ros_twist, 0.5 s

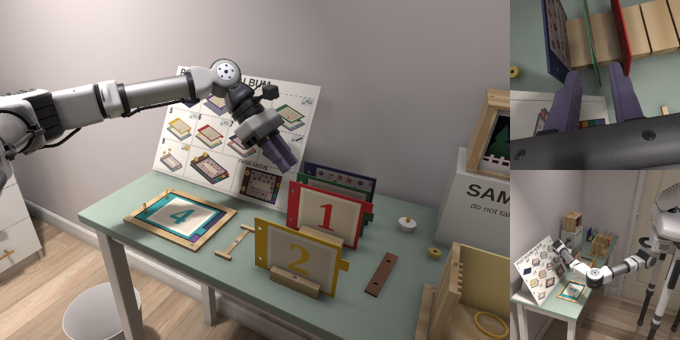R 754 -184 135, -14 -70 -70, -99 17 3, 27. Base. Camera 131 -333 468, 83 29 -48, 34 -94 1

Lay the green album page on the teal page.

twist: {linear: {x: 0.002, y: -0.004, z: 0.001}, angular: {x: 0.00, y: 0.00, z: -0.01}}
gripper: {position: 0.027}
cmd_vel: {linear: {x: 0.000, y: 0.000}, angular: {z: 0.000}}
